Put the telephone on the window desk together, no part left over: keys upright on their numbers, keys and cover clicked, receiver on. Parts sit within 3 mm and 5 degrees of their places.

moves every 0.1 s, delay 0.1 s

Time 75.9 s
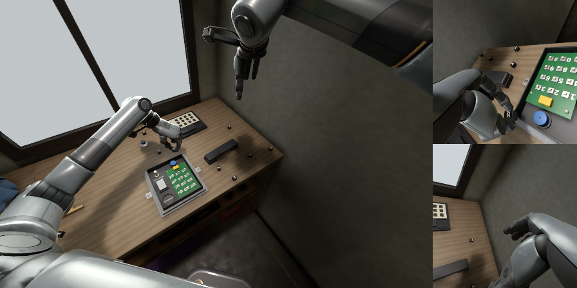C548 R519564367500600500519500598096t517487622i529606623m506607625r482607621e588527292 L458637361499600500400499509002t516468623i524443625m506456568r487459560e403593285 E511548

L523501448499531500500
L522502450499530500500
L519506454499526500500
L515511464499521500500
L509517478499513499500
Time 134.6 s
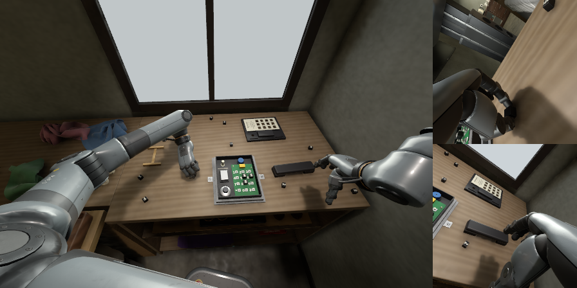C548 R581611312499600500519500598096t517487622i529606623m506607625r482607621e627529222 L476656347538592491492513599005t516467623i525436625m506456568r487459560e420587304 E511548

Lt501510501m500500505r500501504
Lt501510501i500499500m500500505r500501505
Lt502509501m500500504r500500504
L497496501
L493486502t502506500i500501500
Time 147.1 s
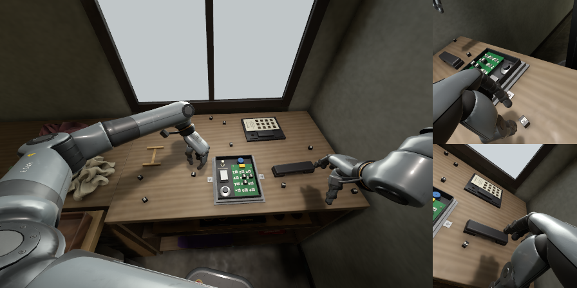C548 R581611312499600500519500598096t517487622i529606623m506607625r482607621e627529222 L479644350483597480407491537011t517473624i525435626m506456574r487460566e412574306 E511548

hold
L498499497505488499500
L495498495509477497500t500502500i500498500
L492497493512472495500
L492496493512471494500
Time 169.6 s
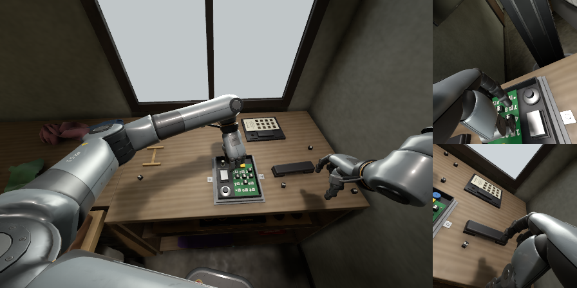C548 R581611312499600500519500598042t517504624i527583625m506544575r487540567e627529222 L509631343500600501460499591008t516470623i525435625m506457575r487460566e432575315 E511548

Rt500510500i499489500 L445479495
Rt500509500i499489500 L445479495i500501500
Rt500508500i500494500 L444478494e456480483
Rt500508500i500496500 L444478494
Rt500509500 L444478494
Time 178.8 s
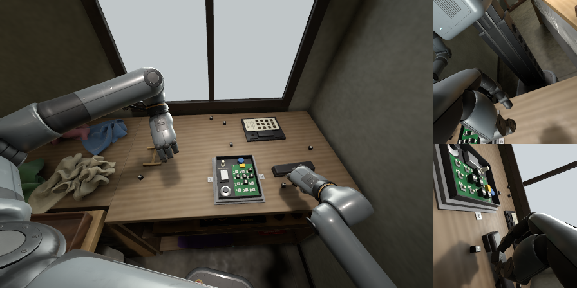C548 R569637326526587543433485572004t517532623i525562625m506544568r487541560e602606206 L459611337500600500460500592007t516470623i525437625m506457575r487460566e395559296 E511548

R444499499499472501500
R444499500500472501500e518490532
R445500500500472501500e514492536
R449502500500474501500
R457506500500478501500
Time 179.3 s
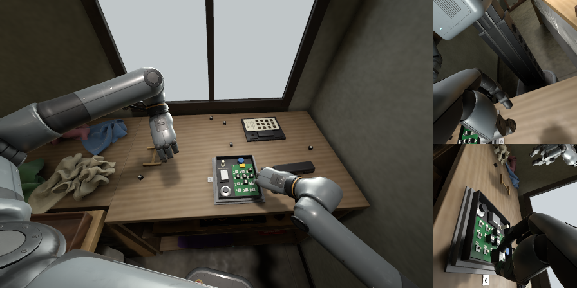C548 R538637325502587550406485531004t517532623i525562625m506544568r487541560e610602223 L459611337500600500460500592007t516470623i525437625m506457575r487460566e395559296 E511548

R473514500500486501500
R487518500500493501500
R496512500
R499504501500499500500
R500500501
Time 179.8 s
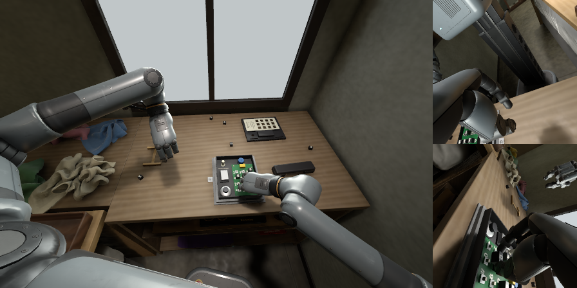C548 R530643325495587550403484517004t517532623i525562625m506544568r487541560e610602229 L459611337500600500460500592007t516470623i525437625m506457575r487460566e395559296 E511548

hold
hold
R502502500499501503500
R503503500499502505500
R502504500
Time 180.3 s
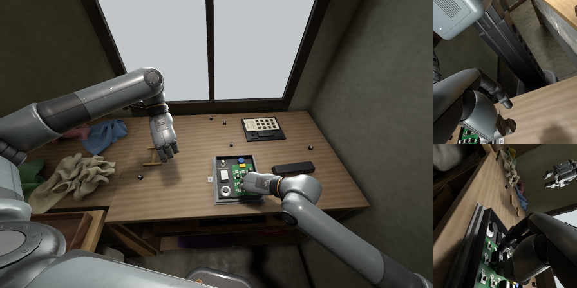C548 R530644325493587549403482518004t517532623i525562625m506544568r487541560e611601229 L459611337500600500460500591007t516470623i525437625m506457575r487460566e395559296 E511548

R501505500
R500505500
R500505500
hold
hold
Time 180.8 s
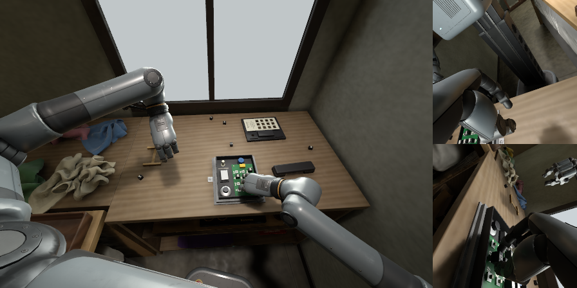C548 R531646325492587549404480519004t516533623i525562625m506544568r487541560e610602228 L459611337500600500460500591007t516470623i525437625m506457575r487460566e395559296 E511548

Rt501503499
Rt501502500i500498500
Rt500501500i500501500
Rt500499500
Rt500498500i500502500
Rt500497500i500502500
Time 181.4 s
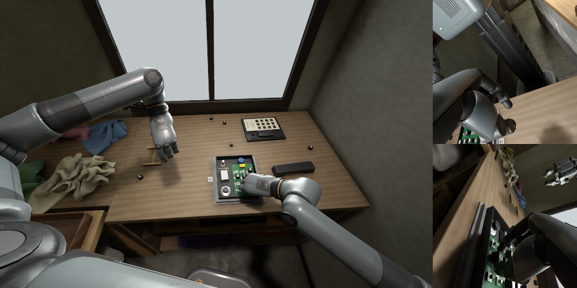C548 R531646326492587549404480519006t516531624i525564625m506544568r487541560e610602228 L459611337500600500460500592007t516470623i525437625m506457575r487460566e395559296 E511548

Ri500502500
Rt500498500i500501500m500500503r500499502
Rm500500504r500499504
R500496500m500500505r500499505
R500489500r500500504
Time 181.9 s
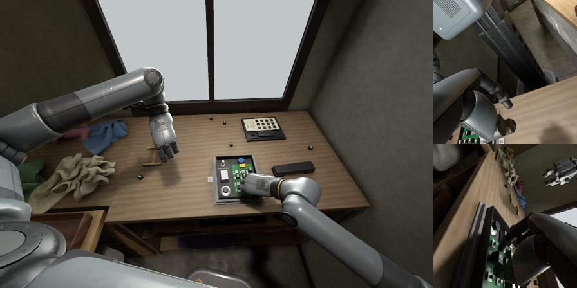C548 R531645326492587549404480519010t516528624i525565625m506544572r487540564e610601228 L459611337500600500460500591007t516470623i525437625m506457575r487460566e395559296 E511548

R500489500t500499500m500500502
hold
Rm500500501r500500501
R500499500
hold
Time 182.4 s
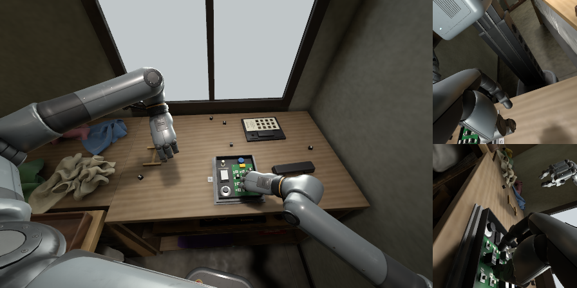C548 R531643326492587549404481519010t516528624i525565625m506544574r487540566e611601229 L459611337500600500460500591007t516470623i525437625m506457575r487460566e395559296 E511548

R501500501495499499500
R503500502488499498500
R504499503484499497500
R504499503483499497500
R505499503483498497500
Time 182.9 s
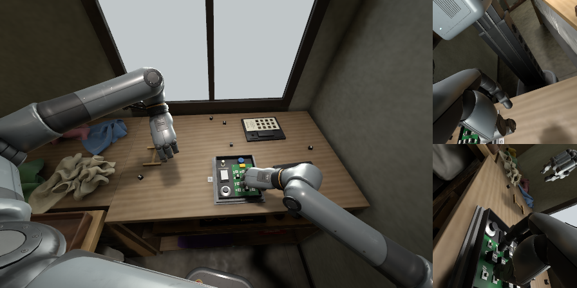C548 R532643326495594533403487520010t516528624i525565625m506544575r487540567e613598236 L459611337500600500460500592007t516470623i525437625m506457575r487460566e395559296 E511548

R504499503483498498500
R504498503483498498500
R504499503483499497500
R503501503487499497500
R501503501
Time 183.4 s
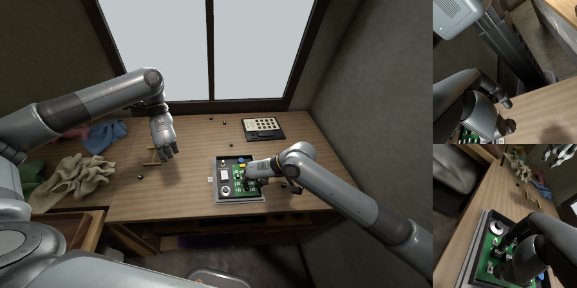C548 R535643326500600501402500519010t516527624i525565625m506544575r487540567e611593252 L459611337500600500460500592007t516470623i525437625m506457575r487460566e395559296 E511548

R500506500
R501510499
R501510499
hold
R502509500
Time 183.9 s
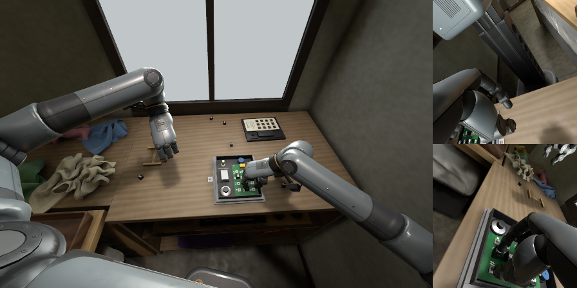C548 R534644327499600500402499519010t516527624i525564624m506544575r487540567e611594254 L459611337500600500460500591007t516470623i525437625m506457575r487460566e395559297 E511548

hold
Ri500503501
R504499500i500504501
R505484501499502499500
R513477509500509499500
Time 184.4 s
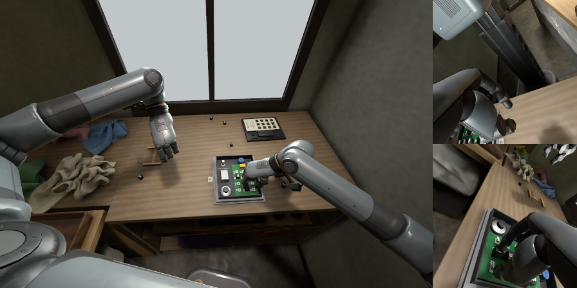C548 R535642326499600499402500520011t516527624i525566625m506544575r487540567e611592253 L459611337500600500460500592007t516470623i525437625m506457575r487460566e395559296 E511548

R527480519500519499500i500499500
R539490526500528500500
R545497530501532500500
R547500532501533500500
R547500532500533500500
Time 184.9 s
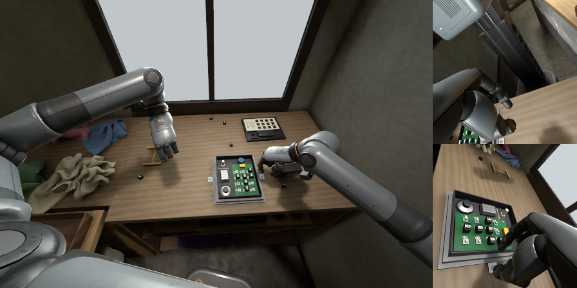C548 R555637341499600499423500564010t516528624i525566625m506544575r487540567e615590248 L458611337500600500460500591007t516470623i525437625m506457575r487460566e395559296 E511548

R547500532500534500500
R547501532501534499500
R547501532501534499500
R546500533501534499500
R547500533501534499500
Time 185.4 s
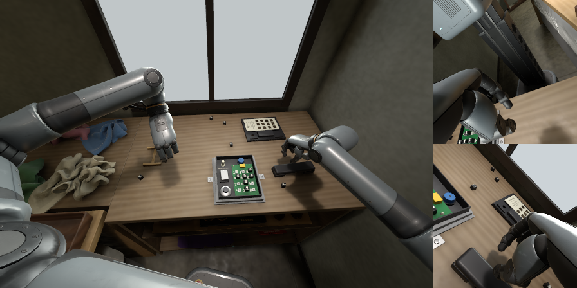C548 R578637357499600499471501596010t516528624i525566625m506544575r487540567e614592248 L459611337500600500460500591007t516470623i525437625m506457575r487460566e395559296 E511548

R547500532500534499500
R546500532500534499500
R546500533501533499500
R546501533501533499500
R545502532501533499500
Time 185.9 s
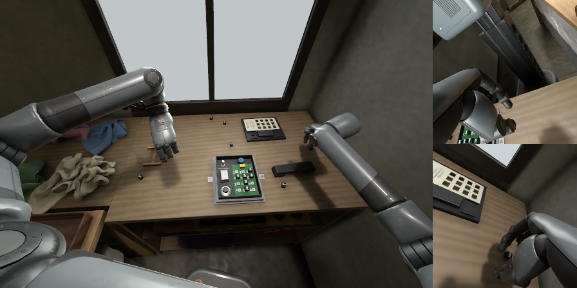C548 R603637375498600499533501595010t516528624i525566625m506544575r487540567e606594260 L459611337500600500460500592007t516470623i525437625m506457575r487460566e395559296 E511548

R535508525501526499500
R521517515500516498500
R509516506500507498500
R502507502501502499500
hold
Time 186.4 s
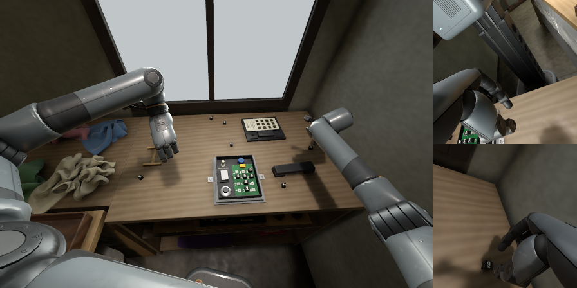C548 R616643384499600500562501578010t516528624i525566625m506544575r487540567e596590274 L459611337500600500460500591007t516470623i525437625m506457575r487460566e395559296 E511548

hold
R499502500
R500512501
R501523501500499500500
R500526500
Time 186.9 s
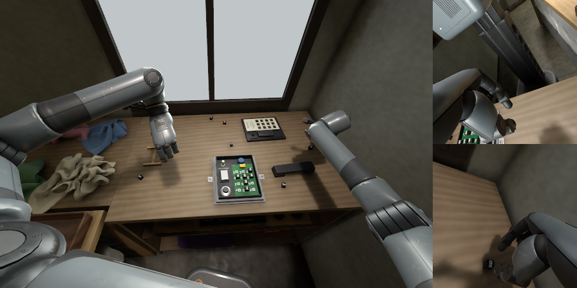C548 R616648384499600500562501579010t516528624i525566625m506544575r487540567e595591275 L459611337500600500460500591007t516470623i525437625m506457575r487460566e395559296 E511548

R500523499
R500514500
hold
R500499500
hold
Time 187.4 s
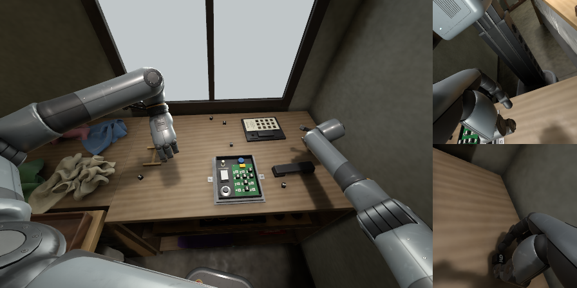C548 R617654384499600500561500579010t516528624i525566625m506544575r487540567e592592276 L459611337500600500460500592007t516470623i525437625m506457575r487460566e395559296 E511548

Rt501503500i500497500
Rt501505500i500495500
Rt500505500i499494500
Rt500505500i500494500
Rt500504500i500494500
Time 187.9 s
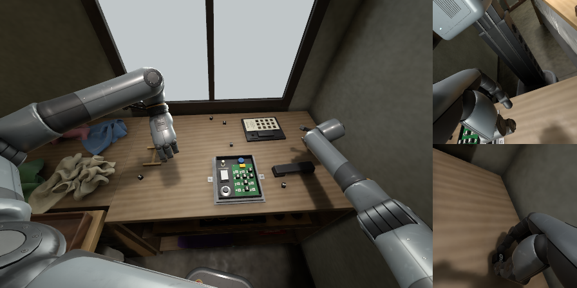C548 R616654384499600500561500579003t517532624i525560625m506544575r487540567e592592275 L459611337500600500460500591007t516470623i525437625m506457575r487460566e395559296 E511548

Rt500501499i500497499
Rt501504499i500495498m500500498r500500498
Rt501505498m500500497r500500497
Rt501507498i500495498m500500497
R500499500m500500497r500500497
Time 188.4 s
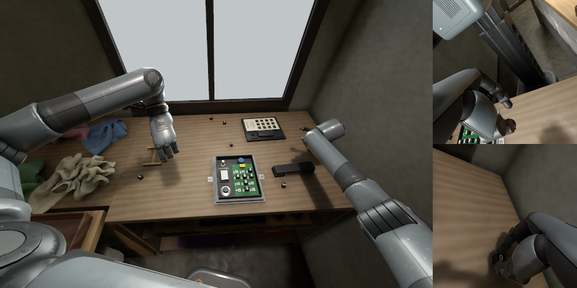C548 R617654384499600500561500579001t517533623i525559625m506544572r487540564e592592275 L459611337500600500460500591007t516470623i525437625m506457575r487460566e395559296 E511548

R500495500
R500482500t501505499m500500497r500500497
R499470499
R494463496500499500500
R486465490499498500500
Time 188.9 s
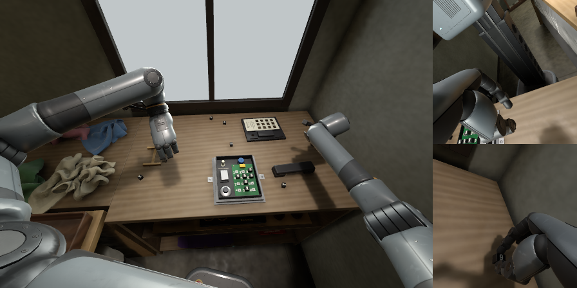C548 R615643384499600500561500579001t516533623i525559625m506544568r487540561e596592273 L458611337500600500460500591007t516470623i525437625m506457575r487460566e395559296 E511548

R471477481499496500500e514507480
R457491473500494500500e512514473
R450498468500493500500
R448500467499493501500
R448501468499493501500
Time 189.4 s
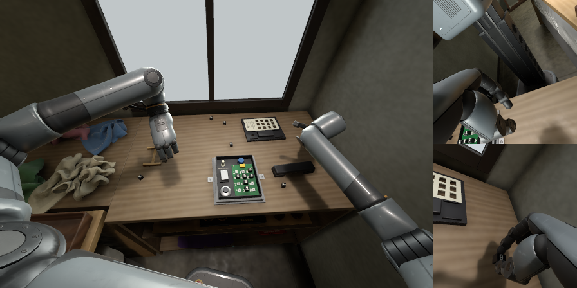C548 R594636369500600501553500585001t516533623i525559625m506544568r487540561e601599260 L459611337500600500460500591007t516470623i525437625m506457575r487460566e395559296 E511548

R448501468499492500500
R448501468499492500500
R448501467499493501500e496511485
R448501467499493501500
R448501467499493500500
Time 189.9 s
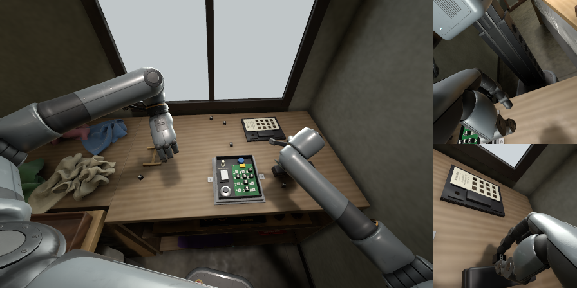C548 R569636353500600500542500591001t516533623i525559625m506544568r487540561e600605252 L459611337500600500460500591007t516470623i525437625m506457575r487460566e395559296 E511548

R448501468499493500500
R449501469499493501500
R452503471499493501500
R459507474500494500500e491507495
R474515483500496500500e495504495
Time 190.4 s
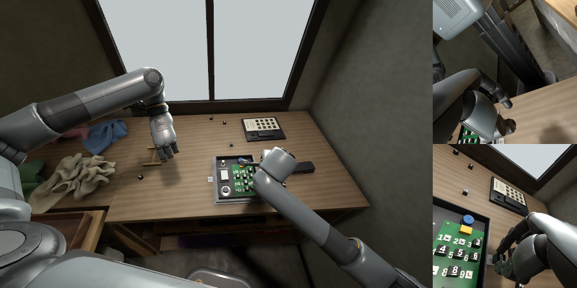C548 R541637335500600500529500596001t516533623i525559625m506544568r487540561e594611246 L459611337500600500460500592007t516470623i525437625m506457575r487460566e395559296 E511548

R488520492
R496515497499499501500
hold
hold
hold
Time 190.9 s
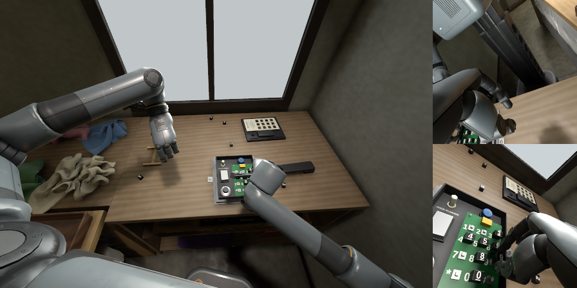C548 R538643333499600500527501596001t516533623i525559625m506544568r487540561e593612244 L459611337500600500460500591007t516470623i525437625m506457575r487460566e395559296 E511548

R500502500
R500504500499500500500
R500505500
R500504500
R500504500
R500504500
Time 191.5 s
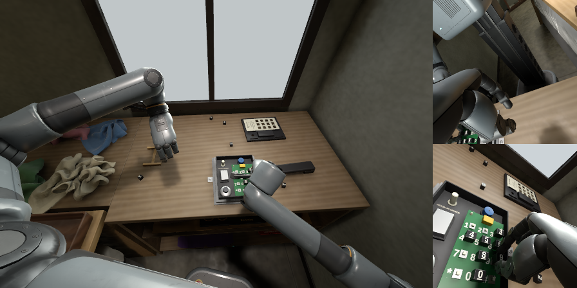C548 R538645333499600499527502596001t516533623i525559625m506544568r487540561e592613244 L459611337500600500460500591007t516470623i525437625m506457575r487460566e395559296 E511548

hold
hold
hold
Rt501503499i500497499
Rt500501500i500499500
Rt500499500i500501500
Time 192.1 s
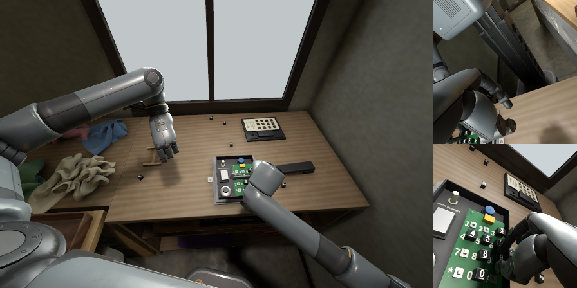C548 R538646333499600499527501596002t516533623i525559625m506544568r487540561e592613244 L459611337500600500460500591007t516470623i525437625m506457575r487460566e395559296 E511548

Rt500498500i500502500
Rt500498500i500503500
Rt500498500i500503500
Ri500504500
hold
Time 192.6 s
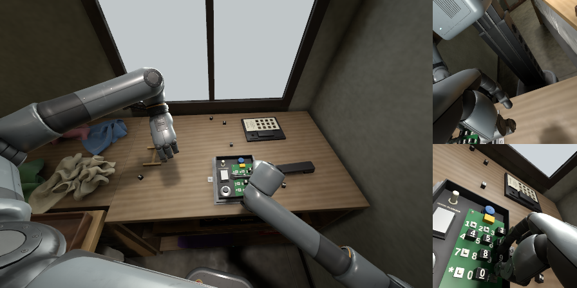C548 R538646333499600499527502596005t516530624i525560624m506544568r487540561e592613244 L459611337500600500460500591007t516470623i525437625m506457575r487460566e395559296 E511548

R500500500i500504501
Ri500504501
R500499500
R500499499i500504501
R500495499
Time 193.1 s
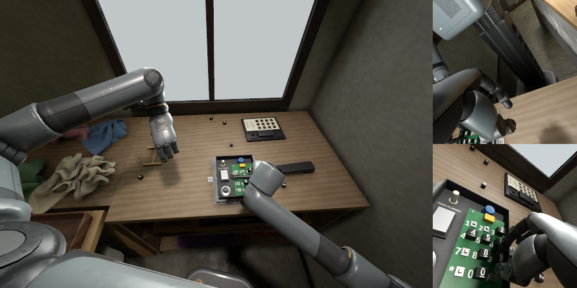C548 R538646333499600499527502596006t516530624i525562624m506544568r487540561e592613244 L459611337500600500460500591007t516470623i525437625m506457575r487460566e395559296 E511548

R500489500
R500488501
R500494500t501500500i500499500m500500503r500500503
Rm500500505r500500504
Rm500500505r500500505
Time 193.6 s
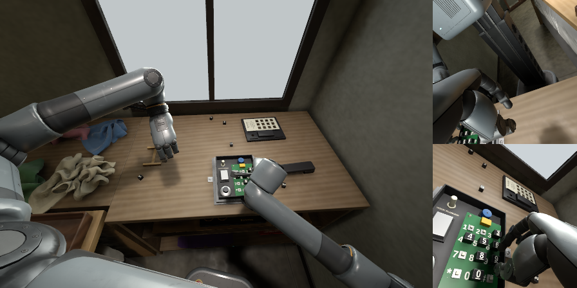C548 R538642333499600499527501596008t516530624i525564625m506544570r487540562e592612244 L459611337500600500460500591007t516470623i525437625m506457575r487460566e395559296 E511548

hold
R500500496m500500502
R500501489501500500500r500500501
R500502488
R500504494
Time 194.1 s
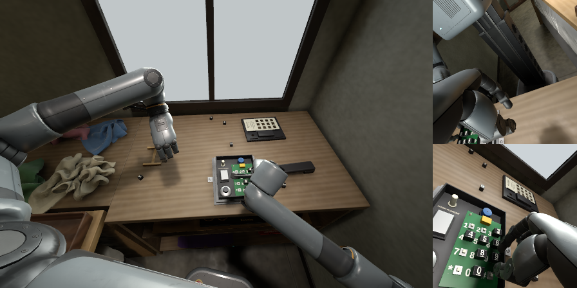C548 R538643330499600499527501596007t517530624i525564625m506544574r487540566e593613241 L459611337500600500460500591007t516470623i525437625m506457575r487460566e395559296 E511548

R500507499
R500510500
R500510500
hold
hold
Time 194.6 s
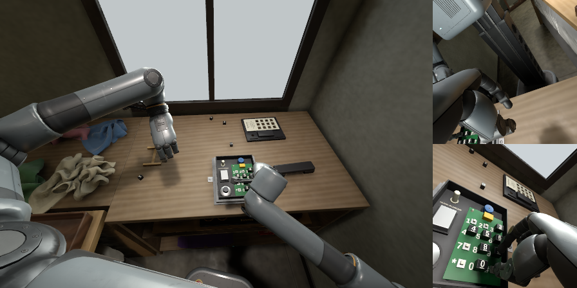C548 R538644330499600501527499596006t517530624i525562624m506544575r487540567e593613241 L459611337500600500460500591007t516470623i525437625m506457575r487460566e395559296 E511548

hold
R501493498i500502501e503498504 L487510503500507500500t500503500i500497500
R504478497e505496506 L472519504500514500500t501505500i501495500
R516467494e511493499 L461526505500519500500
R529466488500499500500i500499500e520489488 L456530505500522501500i500498500e497499496
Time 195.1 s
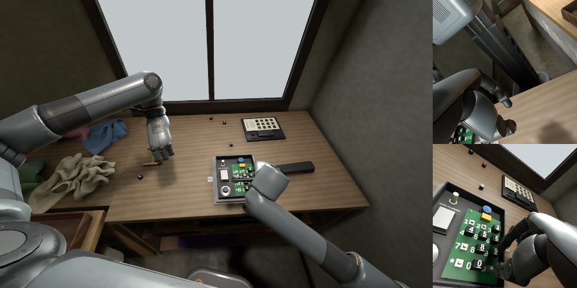C548 R538640329499600500527500596007t517530624i525564625m506544575r487540567e594612241 L453615338500600500469500595011t516473623i525434625m506457575r487460566e394559295 E511548

R540469484500493500500 L455531504500523501500e496495496
R546472483500486500500 L455530505500523501500e496499495
R548473482499479500500 L456531505500523501500e497505495
R547473482499473499500e538459456 L460533505500521501500e497507495
R544472482500470499500e519473456 L472531503501514500500
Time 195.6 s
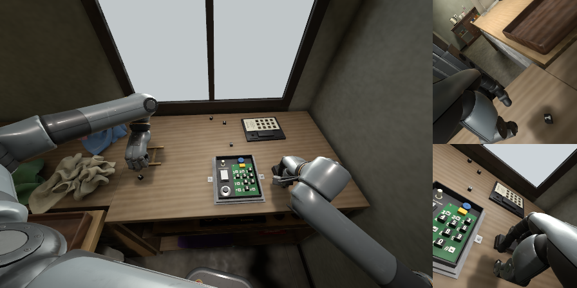C548 R560624321499600500508500600007t517530624i525563625m506544575r487540567e611600227 L428632340500600499511501599014t517475623i525432625m506457575r487460566e392560293 E511548

R542474483500471500500e504488463 L486527501501507500500
R536479486500476500500e503490475 L495516500
R528484490500483500500
R516491495499491500500
R505497499499497500500
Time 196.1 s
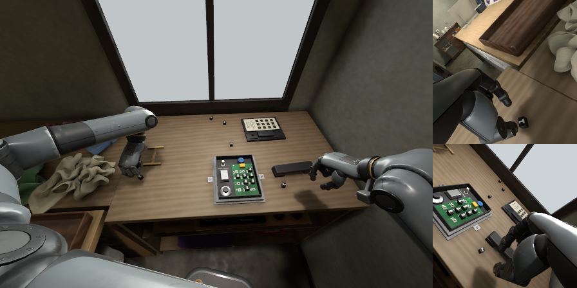C548 R580612313500600501462499592007t517530624i525563625m506544575r487540567e617590210 L420643341500600500524500597014t517475623i525432625m506457575r487460566e393564292 E511548

hold
R499501500
L500502500
L500512500
L500522500
